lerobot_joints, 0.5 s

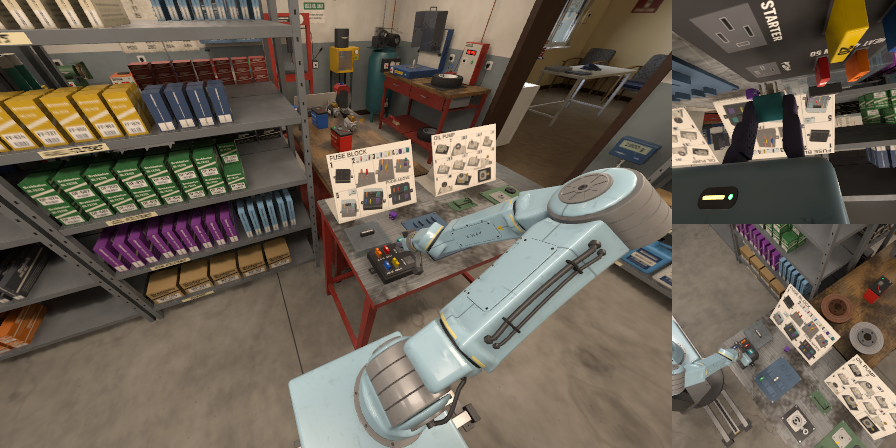R joints 88 46 52 135 14 -16 -63, 426 -266 967, 64 0 -76, -2 100 -1, 27. Torso joints 589. Base. Camera 17 155 1581, 67 -27 -69, -38 -93 0
{"j1.pos": 88.1, "j2.pos": 45.6, "j3.pos": 51.8, "j4.pos": 134.6, "j5.pos": 14.3, "j6.pos": -15.6, "j7.pos": -62.6, "grip.pos": 37, "t1.pos": 589.0, "forward.pos": 0.0, "left.pos": 0.0, "turn_left.pos": 0.0}

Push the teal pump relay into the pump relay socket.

{"j1.pos": 97.9, "j2.pos": 59.4, "j3.pos": 59.5, "j4.pos": 138.1, "j5.pos": 4.4, "j6.pos": -29.0, "j7.pos": -58.8, "grip.pos": 0, "t1.pos": 589.4, "forward.pos": 0.1, "left.pos": 0.0, "turn_left.pos": 0.0}
